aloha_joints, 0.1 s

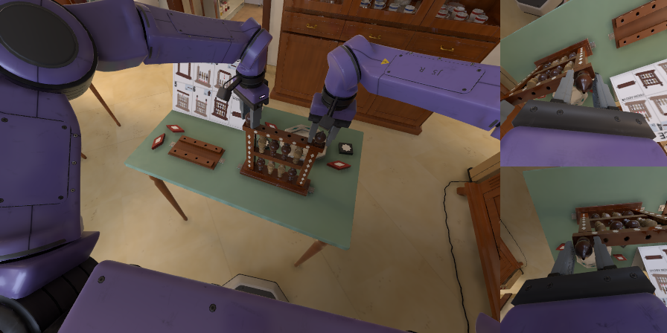R joints 119 26 64 88 88 96 -151, 532 -97 275, 0 0 -100, 8 100 0, 37. L joints 131 12 40 78 117 82 152, 568 105 275, 0 0 -100, 68 73 0, 37. Torso joints 752. Base. Camera 120 14 696, 55 11 -83, 20 -98 0
[2.285, 0.209, 0.702, 1.365, 2.042, 1.438, 2.645, 0.39, 2.081, 0.451, 1.118, 1.537, 1.535, 1.671, -2.631, 0.40, 0.752, 0.000, 0.000, 0.000]

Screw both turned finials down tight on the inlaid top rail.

[2.288, 0.208, 0.697, 1.367, 2.047, 1.436, 2.687, 0.00, 2.081, 0.453, 1.117, 1.537, 1.535, 1.670, -2.675, 0.00, 0.752, 0.000, 0.000, 0.000]
